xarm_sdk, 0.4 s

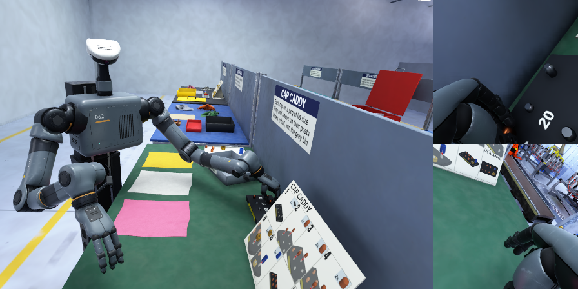R 567 -274 131, 0 0 -100, 100 0 0, 96, tips 17 -13 122, 29 106 123, 6 107 125, -18 107 121. L 678 445 42, 5 11 -99, -88 -46 -9, 7, tips 17 -35 124, 25 -59 125, 6 -58 125, -14 -43 56. Base. Camera 1164 -517 665, -62 71 -33, 74 67 6
right.set_servo_cartesian([566.6, -274.3, 130.7, 180.0, 0.0, 90.0])
right.set_gripper_position(850)
right.move_thumb(16.8, -12.7, 121.9)
right.move_index(29.1, 106.0, 123.5)
right.move_middle(5.6, 107.0, 124.6)
right.move_ring(-18.0, 106.8, 121.1)
left.set_servo_cartesian([678.2, 444.8, 42.1, -174.6, 4.5, -61.8])
left.set_gripper_position(64)
left.move_thumb(16.6, -34.8, 123.7)
left.move_index(24.6, -58.8, 124.6)
left.move_middle(5.6, -58.3, 125.4)
left.move_ring(-13.6, -43.0, 56.2)
base.move(0.0, 0.0, 0.0)

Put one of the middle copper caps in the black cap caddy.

right.set_servo_cartesian([567.7, -273.5, 130.4, 180.0, 0.0, 90.0])
left.set_servo_cartesian([678.4, 445.7, 40.9, -174.8, 4.5, -61.8])
left.set_gripper_position(124)
left.move_thumb(16.5, -32.0, 123.7)
left.move_index(24.7, -62.8, 124.5)
left.move_middle(5.6, -62.4, 125.5)
left.move_ring(-13.6, -42.5, 57.0)
